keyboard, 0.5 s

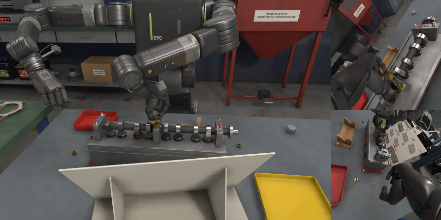R -379 399 724, 0 100 0, 80 0 -60, 12, tips 18 28 106, 18 66 108, 7 44 74, -10 40 66, -22 39 60. L -34 423 674, 0 100 0, -60 0 -80, 1, tips 18 -34 106, 19 -58 108, 6 -43 66, -10 -41 58, -21 -39 53. Base. Camera 582, -1 50 86, 100 2 0

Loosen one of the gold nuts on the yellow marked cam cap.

L> q11 x1 middle 0 -1 -1
